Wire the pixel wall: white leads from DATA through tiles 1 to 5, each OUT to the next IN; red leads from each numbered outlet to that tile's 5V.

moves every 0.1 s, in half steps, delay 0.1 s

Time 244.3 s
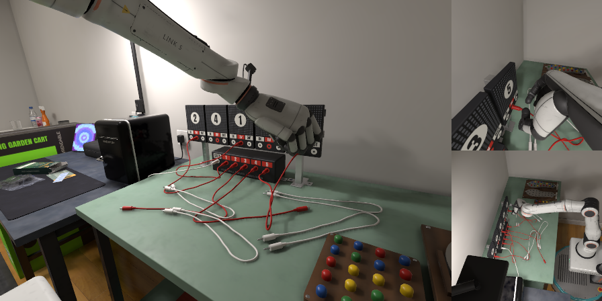C516 R542543396534584543581498442003t524549655i526584657m509562605r486557594l469556584e424460312

R429522506490452490500
R424526510493446490500
R420528512494444491500
R415532508493444493500
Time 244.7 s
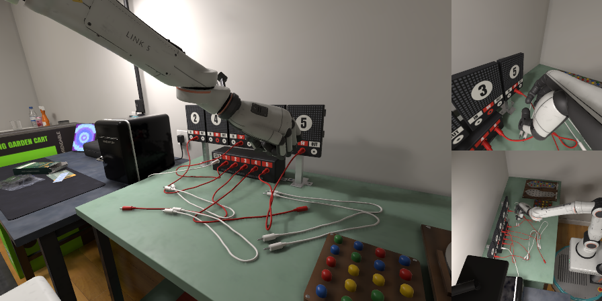C516 R530546396526584547594489467003t524549655i526584657m509562605r486557594l469556584e415458301

R412534506495444494500
R408534505496444495500
R404536503497444498500
R404536500497444498500
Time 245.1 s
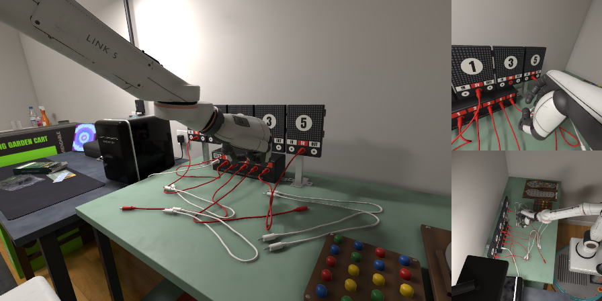C516 R511552398511586551598483509003t524549655i526584657m509562605r486557594l469556584e407457292

R402538499497442500500
R401540498498442503500
R400540495497444505500
R404532493495446507500
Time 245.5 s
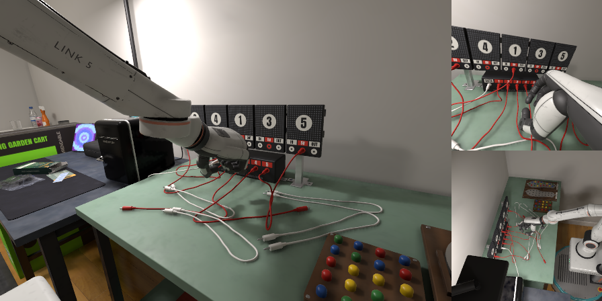C516 R486560397488587548583482553003t524549655i526584657m509562605r486557594l469556584e402458288

R404530490494444508500
R404532490493442510500
R407530490495442511500
R411528490493444513500
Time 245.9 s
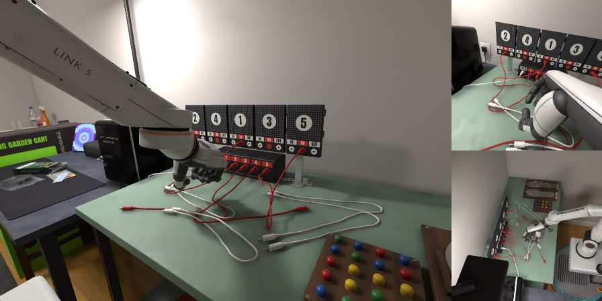C516 R464566394468588535556488582003t524549655i526584657m509562605r486557594l469556584e403457289

R412526489493444513500
R418524488493444513500
R423524487492446514500
R438520490493456513500
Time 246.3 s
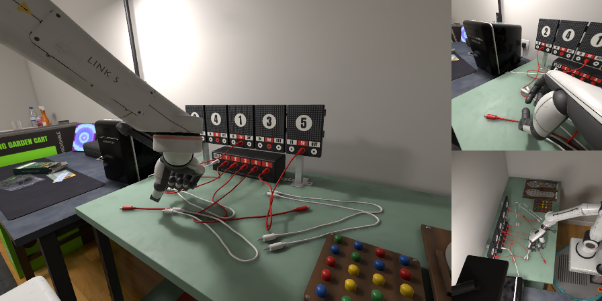C516 R444571389451586513518495598003t524549655i526584657m509562605r486557594l469556584e410457295

R457514494496470509500
R475508497497482505500
hold
hold
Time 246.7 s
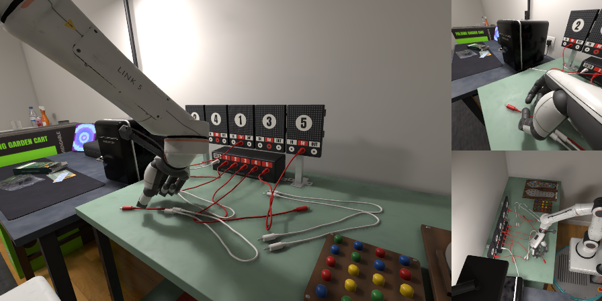C516 R434574386445583497494500600003t524549655i526584657m509562605r486557594l469556584e416458301

hold
hold
hold
hold
R498504503
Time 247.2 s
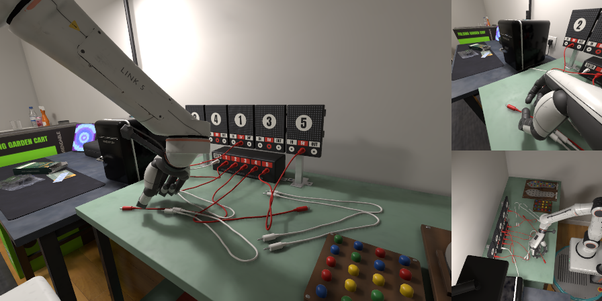C516 R434574386444583496493500600003t524549655i526584657m509562605r486557594l469556584e417458302

hold
hold
hold
R487502498
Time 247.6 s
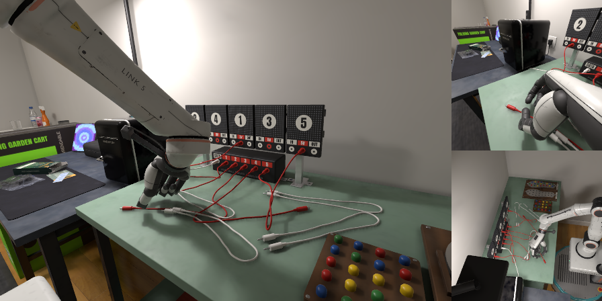C516 R434574387444583496493500600003t524549655i526584657m509562605r486557594l469556584e417458302

R474504496500502500500
R462506495500506500500
R456510493500506500500
R462514495
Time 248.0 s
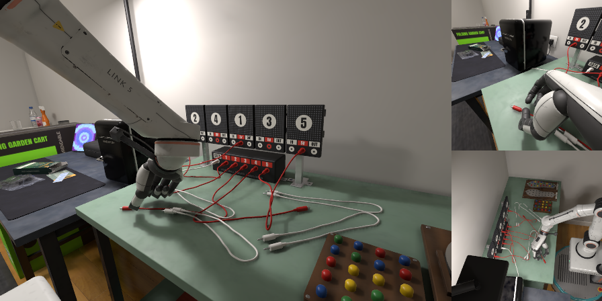C516 R428575386444583498496500600003t524549655i526584657m509562605r486557594l469556584e414458300

R472518497500502500500
R484522498
R492524501
R496518502
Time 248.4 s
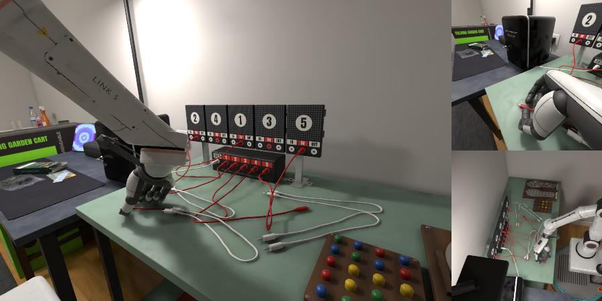C516 R423578385444583498497500600003t524549655i526584657m509562605r486557594l469556584e412457298

R497512500
hold
hold
R499506502
hold
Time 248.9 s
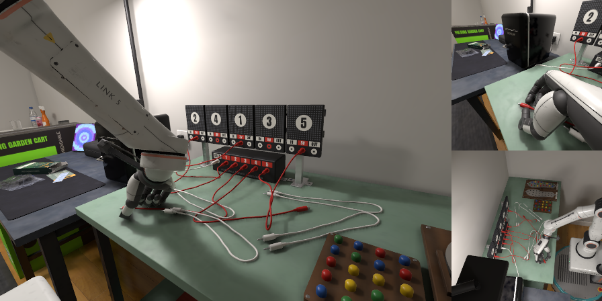C516 R423580385444583498497500600003t524549654i526584657m509562605r486557594l469556584e414457300

R497504500t500502501i500497500
Rt499504501i500495500
Ri500495500
Rt499504500i500495500
